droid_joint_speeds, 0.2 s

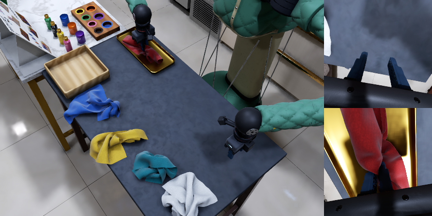R joints 90 48 -109 128 -102 75 -15, 569 -143 21, 0 0 -100, 99 12 0, 7. L joints 106 89 -112 115 87 -83 -57, 590 600 106, 0 0 -100, -99 -12 0, 42. Torso joints 627. Base. Camera 1094 902 1104, -30 -50 -81, -86 52 0

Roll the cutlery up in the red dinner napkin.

[0.00, 0.00, 0.00, 0.00, 0.00, 0.00, 0.00, 0.82, 0.00, 0.00, 0.00, 0.00, 0.00, 0.00, 0.00, 0.62, 0.000, 0.000, 0.000, 0.00]
